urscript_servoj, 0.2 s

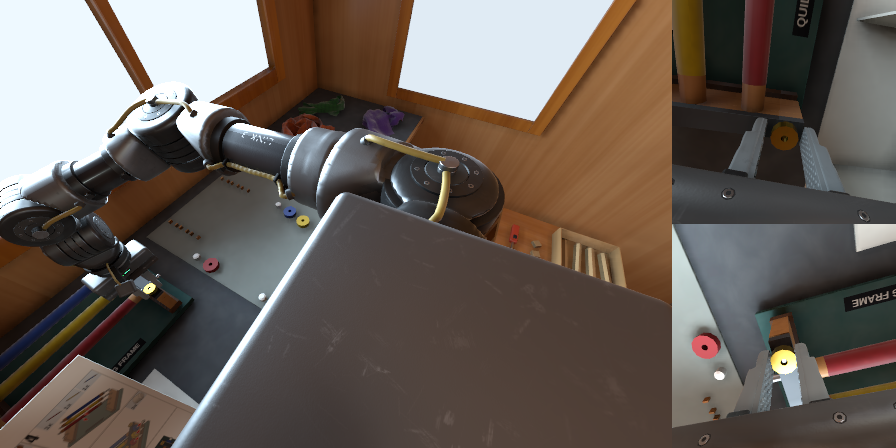R joints 87 8 -106 70 -75 3 158, 582 -103 130, -1 0 -100, 9 100 0, 23. L joints 90 23 -110 73 -71 5 44, 601 235 130, 0 0 -100, -99 13 0, 35. Torso joints 867. Base. Head -64 53. Camera 83 -68 705, 26 -55 -80, -90 -44 0
servoj([1.5263, 0.1382, -1.8413, 1.2235, -1.3019, 0.0544, 2.7560]) # right
rq_move(201) # right
servoj([1.5646, 0.3968, -1.9166, 1.2812, -1.2365, 0.0949, 0.7665]) # left
rq_move(174) # left
set_torso([0.867])
set_base([0.000, 0.000, 0.0000])
set_head([-1.1200, 0.9194])

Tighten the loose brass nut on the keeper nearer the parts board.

servoj([1.5267, 0.1372, -1.8395, 1.2230, -1.3015, 0.0539, 2.7616]) # right
rq_move(255) # right
servoj([1.5641, 0.3953, -1.9165, 1.2761, -1.2384, 0.0980, 0.7667]) # left
set_base([0.000, 0.000, -0.0001])
